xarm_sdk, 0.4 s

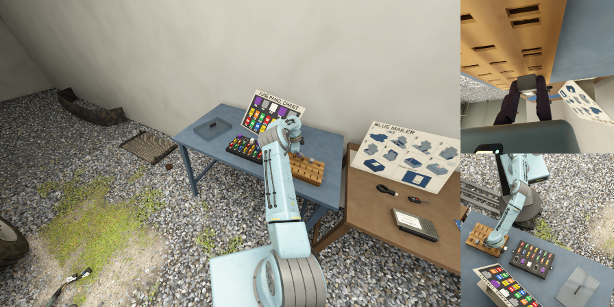R 613 -379 84, -27 -39 -88, 82 -57 0, 26. Base. Head -12 43. Camera 21 168 713, 72 -15 -68, -20 -98 0
arm.set_servo_cartesian([613.3, -379.1, 84.1, 179.9, 28.3, 55.0])
arm.set_gripper_position(312)
base.move(0.0, 0.0, 0.0)
head.move(-11.5, 42.9)

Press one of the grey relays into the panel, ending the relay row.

arm.set_servo_cartesian([662.2, -329.7, 86.9, 180.1, -0.7, 52.6])
arm.set_gripper_position(0)
base.move(-0.1, -0.1, 0.0)
head.move(-11.3, 42.9)
